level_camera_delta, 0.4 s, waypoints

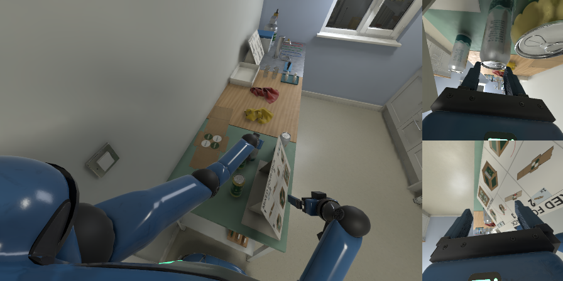R 367 654 251, -1 82 58, -100 0 -1, 94. L 259 736 618, 39 70 60, -84 0 54, 51. Base. Camera 918, 0 76 65, 100 0 0

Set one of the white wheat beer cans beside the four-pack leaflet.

R500500499 L500502500499500500527 B500500500
